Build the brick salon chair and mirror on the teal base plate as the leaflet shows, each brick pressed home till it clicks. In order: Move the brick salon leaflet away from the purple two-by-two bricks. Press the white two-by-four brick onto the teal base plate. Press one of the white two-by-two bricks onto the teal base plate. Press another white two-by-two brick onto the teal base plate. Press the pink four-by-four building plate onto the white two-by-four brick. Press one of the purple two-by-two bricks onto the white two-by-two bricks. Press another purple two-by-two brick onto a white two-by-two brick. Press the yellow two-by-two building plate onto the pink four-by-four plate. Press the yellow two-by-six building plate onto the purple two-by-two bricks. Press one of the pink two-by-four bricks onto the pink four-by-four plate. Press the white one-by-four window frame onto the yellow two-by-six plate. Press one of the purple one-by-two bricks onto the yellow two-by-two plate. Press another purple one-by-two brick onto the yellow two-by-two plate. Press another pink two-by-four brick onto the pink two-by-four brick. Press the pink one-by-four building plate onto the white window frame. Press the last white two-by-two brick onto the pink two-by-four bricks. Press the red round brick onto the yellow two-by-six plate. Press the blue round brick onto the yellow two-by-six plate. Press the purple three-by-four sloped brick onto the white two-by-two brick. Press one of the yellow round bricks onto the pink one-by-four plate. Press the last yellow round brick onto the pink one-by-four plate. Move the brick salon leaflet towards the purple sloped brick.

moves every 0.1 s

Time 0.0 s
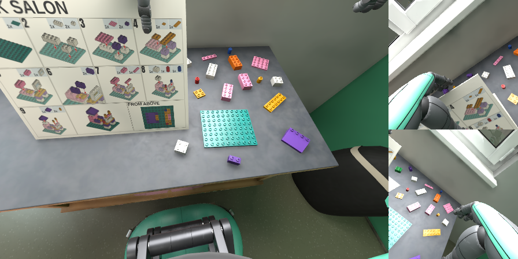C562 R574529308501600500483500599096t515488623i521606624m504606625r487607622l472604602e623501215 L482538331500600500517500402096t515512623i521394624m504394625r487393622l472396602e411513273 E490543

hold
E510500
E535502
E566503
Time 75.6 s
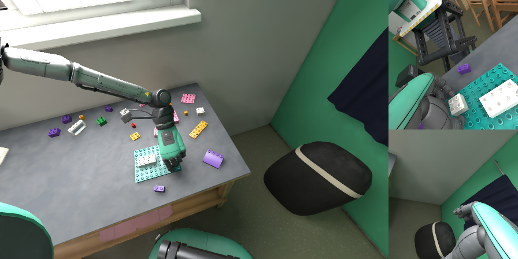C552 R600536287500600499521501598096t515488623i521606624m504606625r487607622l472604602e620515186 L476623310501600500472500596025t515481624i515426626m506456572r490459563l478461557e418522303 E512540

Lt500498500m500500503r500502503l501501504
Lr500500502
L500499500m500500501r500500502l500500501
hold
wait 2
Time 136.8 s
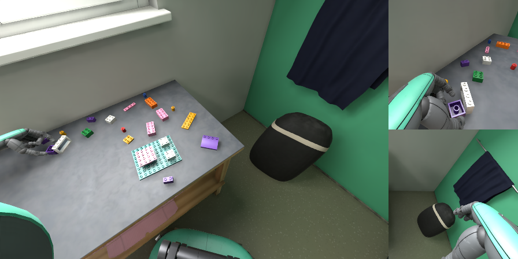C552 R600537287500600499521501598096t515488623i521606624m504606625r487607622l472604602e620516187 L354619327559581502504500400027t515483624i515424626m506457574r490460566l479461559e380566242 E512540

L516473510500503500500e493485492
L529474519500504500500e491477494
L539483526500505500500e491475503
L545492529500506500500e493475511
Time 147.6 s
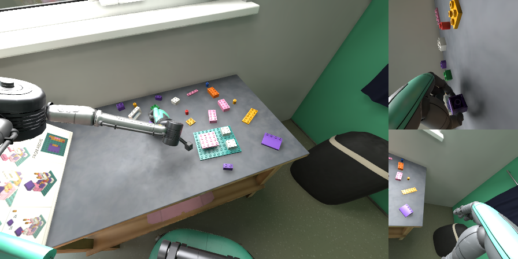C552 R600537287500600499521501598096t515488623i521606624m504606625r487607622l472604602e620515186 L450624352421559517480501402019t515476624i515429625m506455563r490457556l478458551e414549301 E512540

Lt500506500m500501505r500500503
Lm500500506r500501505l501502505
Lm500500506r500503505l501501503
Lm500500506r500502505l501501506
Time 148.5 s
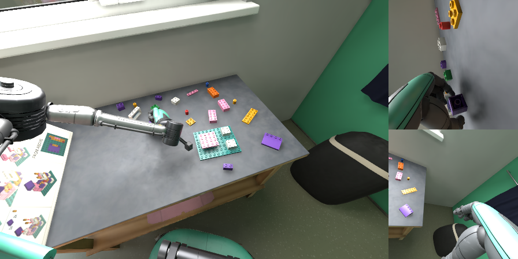C552 R600537287500600499521501598096t515488623i521606624m504606625r487607622l472604602e620515186 L450624352421559517480501402026t515481624i515425625m506456573r490459565l478461559e414549301 E512540

L499489500499500497500
L499480500498500492500
L498482500496501483500e472484486
L496488500494501475500e464485478
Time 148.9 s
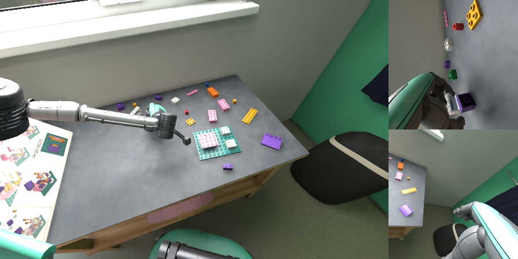C552 R600537287500600499521501598096t515488623i521606624m504606625r487607622l472604602e620515186 L450619352430569516479501402028t515483624i515424625m506456574r490460566l478461560e407544297 E512540

L495491501493500471500e461488471
L495492501493500469500e462491467
L495493501493501468500e466493465
L496494501493501468500e470495465
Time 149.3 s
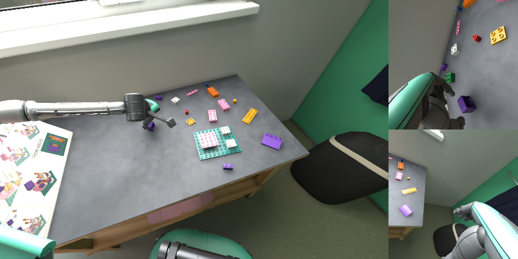C552 R600537287500600499520501598096t515488623i521606624m504606625r487607622l472604602e620515186 L450617352467594507478500402028t515483624i515424625m506456574r490460566l478461560e391540284 E512540

L495493502493500468500
L494495501492500468500
L494496501492501468500
L494496501492501468500
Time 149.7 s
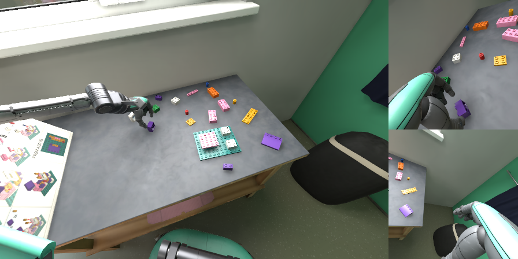C552 R600537287500600499520501598096t515488623i521606624m504606625r487607622l472604602e620516186 L450614352514599496477500403028t515483624i515424625m506456574r490460566l478461560e382539271 E512540

L495496502493500472500
L495496503495499476500
L496499502495500480500
L497506501496500484500
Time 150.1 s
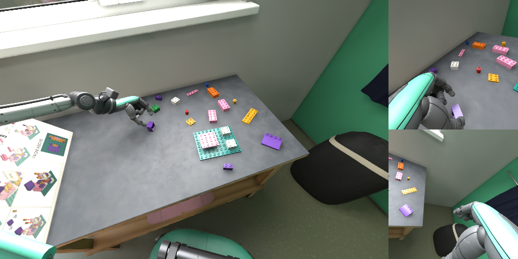C552 R600537287500600499521501598096t515488623i521606624m504606625r487607622l472604602e620516186 L449612353549587488477500403028t515483624i515424625m506456574r490460566l478461560e380540267 E512540

L499510500497500489500
L500507500
L500502500500500498500
hold
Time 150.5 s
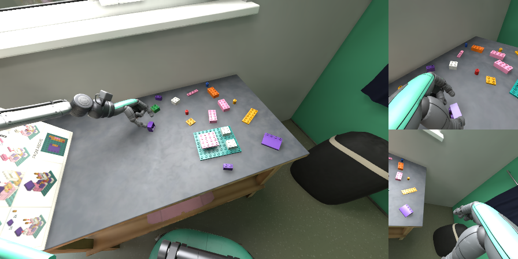C552 R600537287500600499521501598096t515488623i521606624m504606625r487607622l472604602e620515186 L449615353557581486477500403028t515483624i515424625m506456574r490460566l478461560e380541268 E512540

L500499499
L500503499500499500500
L498514500500496500500
L498522500500495500500
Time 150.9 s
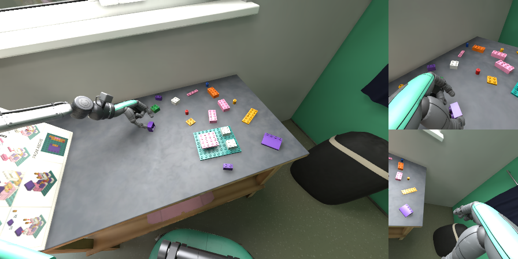C552 R600537287500600499521501598096t515488623i521606624m504606625r487607622l472604602e620516186 L448617353558581488480500402028t515483624i515424625m506456574r490460566l478461560e381542268 E512540

L499522500
L499518500
hold
hold
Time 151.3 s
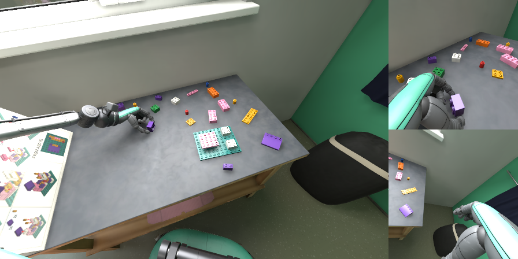C552 R600537287500600499521501598096t515488623i521606624m504606625r487607622l472604602e620515186 L448625353558581489482500402028t515483624i515424625m506456574r490460566l478461560e382544270 E512540

L500499500
Lt500496501i500504500
Lt500490501i500510500
Lt500488500i500512500
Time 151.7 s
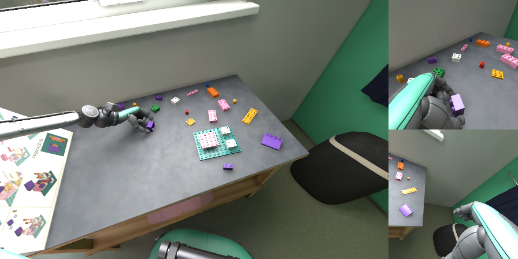C552 R600537287500600499521501598096t515488623i521606624m504606625r487607622l472604602e620515186 L448625353558581490482500402023t515479625i515428625m506456574r490460566l478461560e382544270 E512540

Lt500495500i500506500
Lt501493498i501507498m500500499r500500499l501500499
Lt501485495i502515495m500500497r500500497l501500497
Lt502477493i503522493
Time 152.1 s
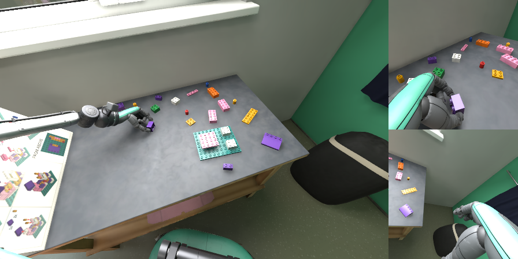C552 R600537287500600499521501598096t515488623i521606624m504606625r487607622l472604602e620515186 L448625353558581490482500402015t515475624i515433625m506456573r490460565l479461558e382544270 E512540

Li503521493m500500497r500500497l501500497
Lm500500497r500500497l501500498
Lm500500497l500500498
Lm500500497r500500497l500500498
hold
Lm500500497r500499497l500499498
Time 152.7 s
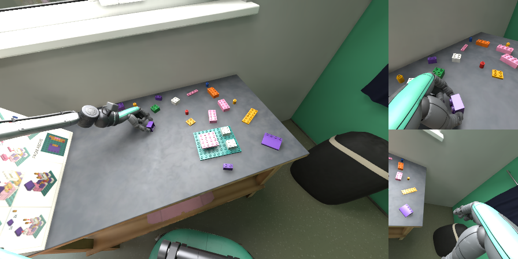C552 R600537287500600499521501598096t515488623i521606624m504606625r487607622l472604602e620515186 L448625353558581490482500402014t515474624i515433625m506456568r490460560l479460554e382544270 E512540

L500497499500500502500
L500489499501500506500m500500497l500499498
L500484499502500510500
L500487498502501514500m500499498r500499499l500499499
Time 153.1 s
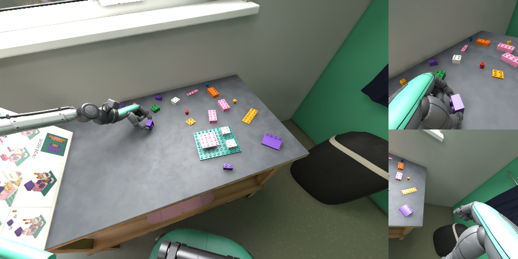C552 R600537287500600499521501598096t515488623i521606624m504606625r487607622l472604602e620515186 L448621353551585491482500402014t515474624i515433625m506456564r490459557l478459552e381541269 E512540

L500492498503501516500
L499495498503501518500
L499496498504501524500r499499499
L500495498506502529500e504495509
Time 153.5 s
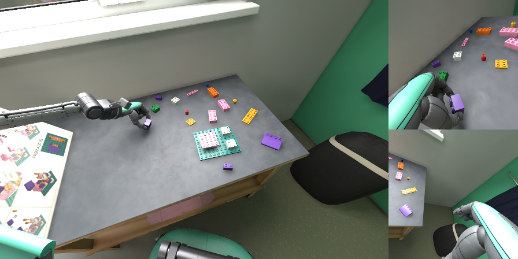C552 R600537287500600499521501598096t515488623i521606624m504606625r487607622l472604602e620515186 L446619352525597494480499402015t515474624i515433625m506455563r490458557l478458551e381539269 E512540

L500495498508502531500e508496515
L499497497508502532500e511498519
L499499497507501532500
L499500497507501532500
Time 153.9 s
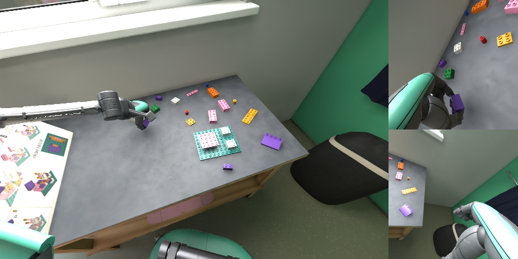C552 R600537287500600499521501598096t515488623i521606624m504606625r487607622l472604602e620516186 L444618351484599504478500402015t515474624i515433625m506455563r490458556l478458551e385538277 E512540

L499502496507502532500
L499503496507502532500e526503531
L498505496507502531500e531504532
L498508497507501529500e532508529
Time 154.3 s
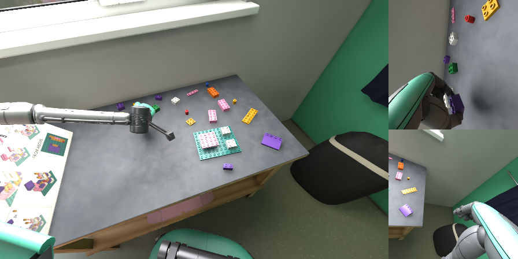C552 R600537287500600499521501598096t515488623i521606624m504606625r487607622l472604602e620515186 L442618350438577516476501403015t515474624i515433625m506455563r490458556l478458551e396540290 E512540

L498513497505501522500e528511522
L499514498504501514500
L499510498502500507500
hold
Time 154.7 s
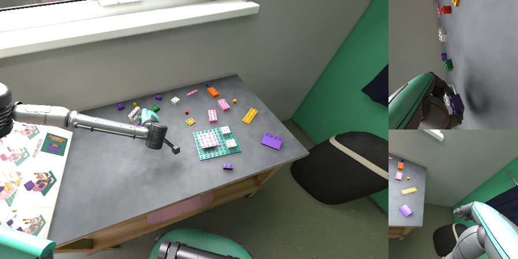C552 R600537287500600499521501598096t515488623i521606624m504606625r487607622l472604602e620515186 L441622349422559521475501403015t515474624i515433625m506455563r490458556l478458551e405544296 E512540

hold
hold
L500504500
L500507500
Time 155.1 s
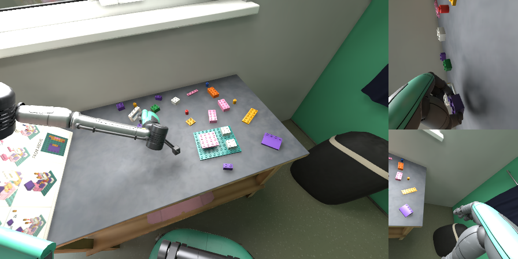C552 R600537287500600499521501598096t515488623i521606624m504606625r487607622l472604602e620515186 L441624349422559520476501403015t515474624i515433625m506455563r490458556l478458551e406544297 E512540

L500508500
L500507500
L500505500
L500503500
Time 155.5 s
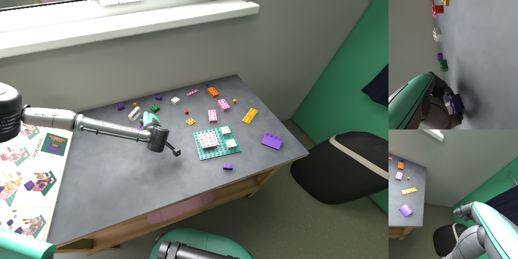C552 R600537287500600499521501598096t515488623i521606624m504606625r487607622l472604602e620515186 L441626349422559520476501403015t515474624i515433625m506455563r490458556l478458551e407546297 E512540

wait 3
Lt502483495i503516495r500499500
Lt501494499i501506499
Lt500501500i500499500r500501500
Lt500501500i500499500r500501500
Lt500502500i500498500
Lt500502500i500498500
Lt500505500i500495500m500500502r500500501l500501501
Lt501505500m500501505r500501502l500502504
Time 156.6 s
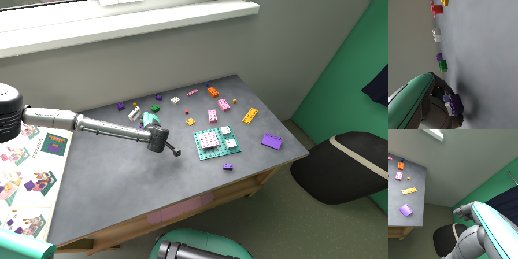C552 R600537287500600499521501598096t515488623i521606624m504606625r487607622l472604602e620515186 L441627349422559520475501403021t514478624i515429625m506455563r490458557l478459552e407546297 E512540

Lm500500506r500501506l500501503
Li500498500m500500506r500501504l501502504
Li500499500m500500506r500500503l501502503
Lm500501505r500500502l501501503
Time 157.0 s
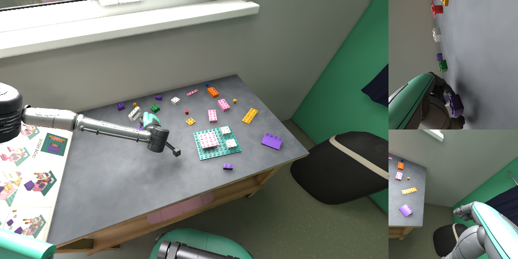C552 R600537287500600499521501598096t515488623i521606624m504606625r487607622l472604602e620515186 L441626349422559520475501403026t515481624i515425625m506456571r490460562l478461556e407546297 E512540

Lr500500502
Lr500500502
Lr500500502l500500501
L500498500i500499500r500500502l500500501
L500489500499500499500r500500502l500500501
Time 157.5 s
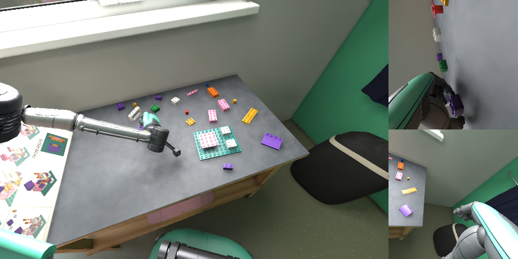C552 R600537287500600499521501598096t515488623i521606624m504606625r487607622l472604602e620515186 L441626349422559520475501403026t515482624i515425625m506457574r490460565l478462559e407546297 E512540

L499481500499500496500
L498482500497500487500
L497486500494500478500
L496488500492499473500e465486469
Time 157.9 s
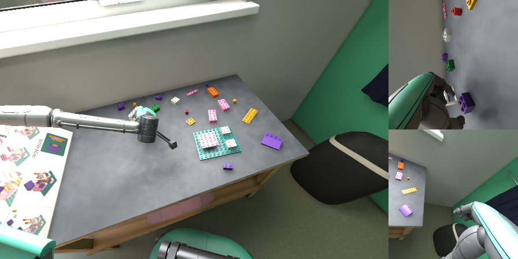C552 R600537287500600499521501598096t515488623i521606624m504606625r487607622l472604602e620515186 L441620349434573517475500403026t515482624i515424625m506457574r490460566l478461559e397541290 E512540

L496489501492499471500e467487466
L496489501493499470500e470492463
L496489501493499470500
L495490501493500472500
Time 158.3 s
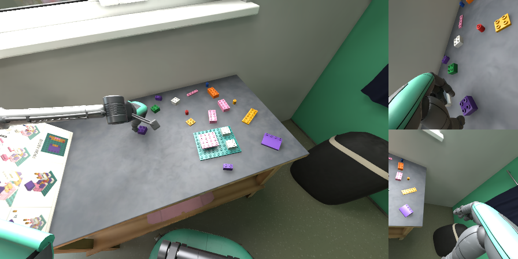C552 R600537287500600499521501598096t515488623i521606624m504606625r487607622l472604602e620516186 L440616349471596507477500403026t515482624i515424625m506457574r490460566l478461559e384538275 E512540

L495492501494500474500
L497497502496499481500
L498502501498499490500
L499503500499500496500
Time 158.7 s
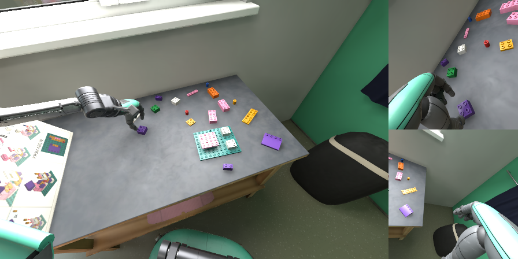C552 R600537287500600499521501598096t515488623i521606624m504606625r487607622l472604602e620516186 L440615349499600500477500403026t515482624i515424625m506457574r490460566l478461559e380538267 E512540

hold
hold
hold
L499511500500501500500
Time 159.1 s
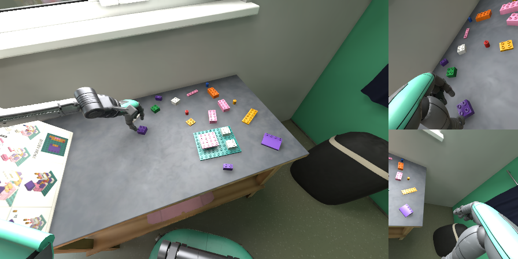C552 R600537287500600499521501598096t515488623i521606624m504606625r487607622l472604602e620516186 L440616350500600500477500403026t515482624i515424625m506457574r490460566l478461559e380538267 E512540

L498521500500502500500
L498524500
L499519500
L500511500
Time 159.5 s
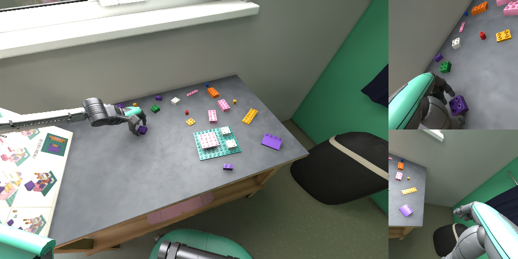C552 R600537287500600499521501598096t515488623i521606624m504606625r487607622l472604602e620516186 L439625350500600500475500403026t515482624i515424625m506457574r490460566l478461559e381539269 E512540

hold
hold
Lt500498500i500502500
Lt500492500i500508500
Lt500488500i500512500
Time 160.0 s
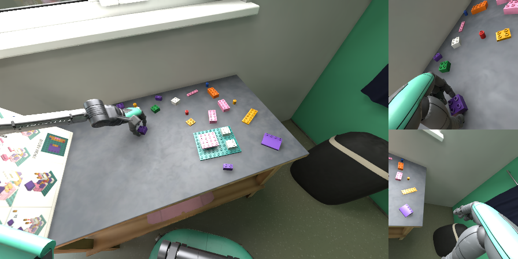C552 R600537287500600499521501598096t515488623i521606624m504606625r487607622l472604602e620516186 L439625350500600500475500403020t515477624i515429625m506457574r490460566l478461559e381539270 E512540

Lt500492500i500509500
Lt500497499i501504499m500500499r500500499l501499500
Lt501492497i502509497m500500497r500500497l501499498
Lt501486496i502514496
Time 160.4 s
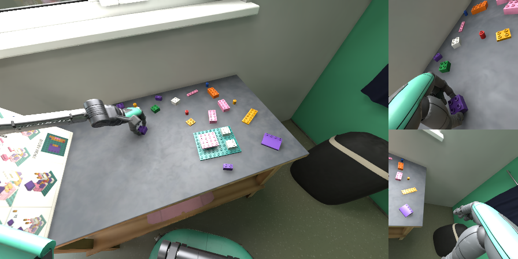C552 R600537287500600499521501598096t515488623i521606624m504606625r487607622l472604602e620516186 L439625350500600500475500403015t515475624i516432625m506456572r490460564l479461558e381539270 E512540

Lm500500497r500500497l501500497
Lt501485496i501514496m500500497r500500497
Lm500500497l500500498
Lm500500497r500500497l500500498
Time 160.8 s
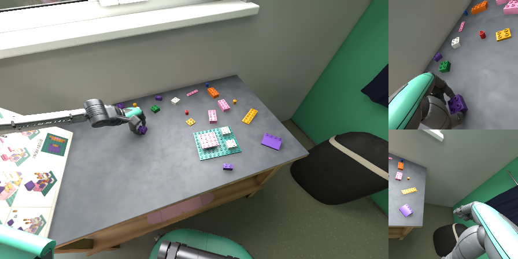C552 R600537287500600499521501598096t515488623i521606624m504606625r487607622l472604602e620516186 L439625350500600500475500403014t515474624i515433625m507456569r490460561l479461555e381539270 E512540

Lm500500497l500500498
hold
L500498500m500500497r500499497l500499498
L502487499
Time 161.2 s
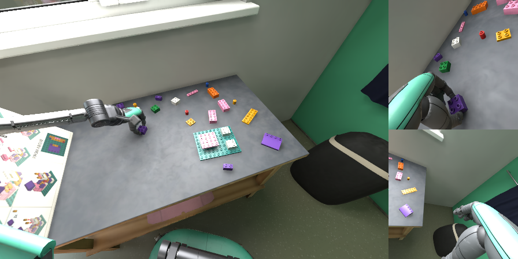C552 R600537287500600499521501598096t515488623i521606624m504606625r487607622l472604602e620516186 L439625350500600500475500403014t515474624i515433625m507456565r490459558l479460553e381539269 E512540

L507475498500499500500
L523471495500496500500m500499498r500499499l500499499
L540474491499493500500e509493518
L552483488499492500500
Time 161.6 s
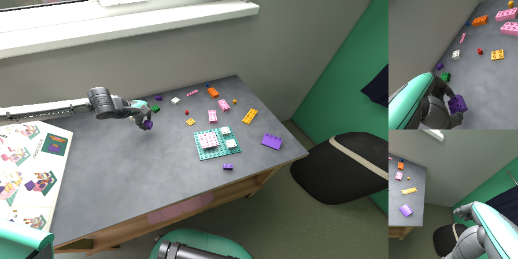C552 R600537287500600499521501598096t515488623i521606624m504606625r487607622l472604602e620516187 L452613347500600500482500402015t515474624i515433625m507455563r490458557l478459552e382537272 E512540

L557492487500492501500r499499499l500499499
L559497486500492501500
L559498486500492500500
L559499487500492500500e544502542
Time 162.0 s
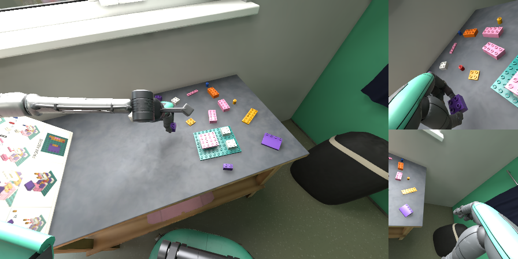C552 R600537287500600499521501598096t515488623i521606624m504606625r487607622l472604602e620516186 L477612341500600500494500400015t515474624i515433625m507455563r490458556l478458551e395538289 E512540

L559499487500492500500e551502540
L559498486500492500500e555504535
L559498486500492500500e558506529
L559498486500492500500e561507523
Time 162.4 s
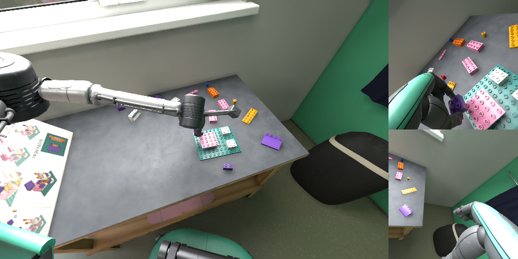C552 R600537287500600499521501598096t515488623i521606624m504606625r487607622l472604602e620516186 L503611335500600500507500400015t515474624i515433625m507455563r490458556l478458551e419540304 E512540

L559499486500492500500e563508517
L558501486500492500500e563510511
L554503488501493499500e559511505
L540510490501495499500e545512499
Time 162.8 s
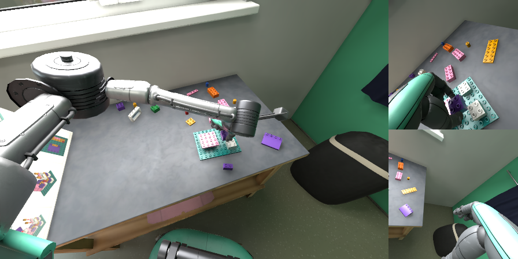C552 R600537287500600499521501598096t515488623i521606624m504606625r487607622l472604602e620515186 L527612329500600500518500402015t515474624i515433625m507455563r490458556l478458551e445543309 E512540

L525514494500497500500e529511497
L511510497
hold
hold
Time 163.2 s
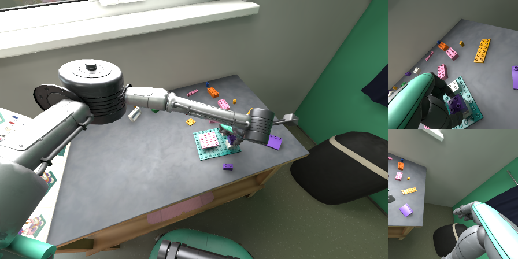C552 R600537287500600499520501598096t515488623i521606624m504606625r487607622l472604602e620516186 L531616328500600500520500402015t515474624i515433625m507455563r490458556l478458551e454547308 E512540

hold
L499501500501500500500
L499502499
L498503498501500500500
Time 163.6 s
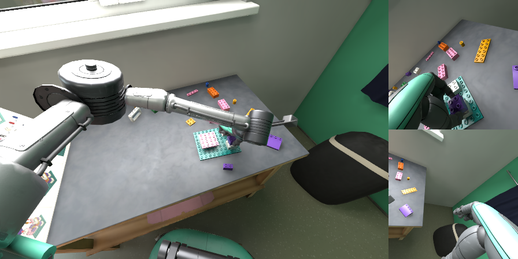C552 R600537287500600499521501598096t515488623i521606624m504606625r487607622l472604602e620516186 L531616328500600501520501402015t515474624i515433625m507455563r490458556l478458551e454547308 E512540

L498503499
L498504500501500500500
L499504500
hold
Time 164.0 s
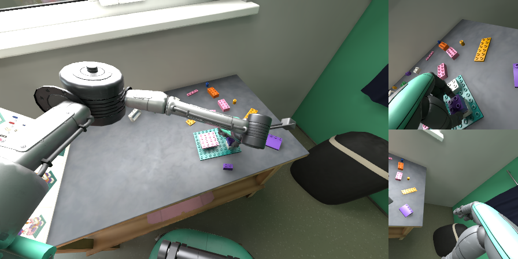C552 R600537287500600499521501598096t515488623i521606624m504606625r487607622l472604602e620516186 L531618328500600502520502402015t515474624i515433625m507455563r490458556l478458551e453548308 E512540

L500501500
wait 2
L500500499
hold
L500500498
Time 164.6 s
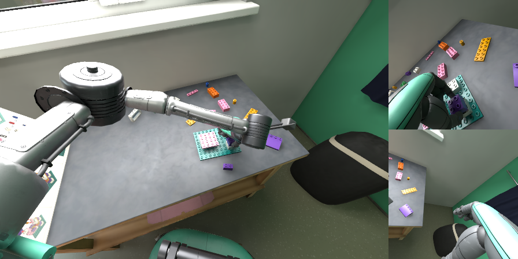C552 R600537287500600499521501598096t515488623i521606624m504606625r487607622l472604602e620516186 L531618328500600502520502402015t515473624i515432625m507455563r490458556l478458551e453548308 E512540

hold
L500502499
L499502500
hold
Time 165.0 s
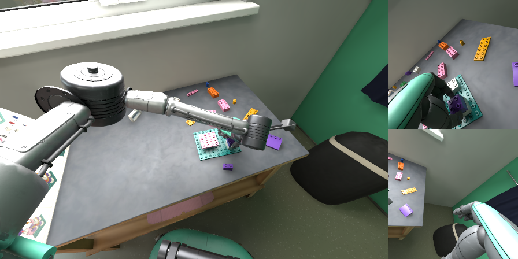C552 R600537287500600499521501598096t515488623i521606624m504606625r487607622l472604602e620516187 L531618327500600502520502402015t515474624i515432625m507455563r490458556l478458551e453548308 E512540

hold
L500503500t501482495i503518494r500499500
L500504500t502470489i505529488m500500501l501501501
L500506500t504464485i507535484
L500509500
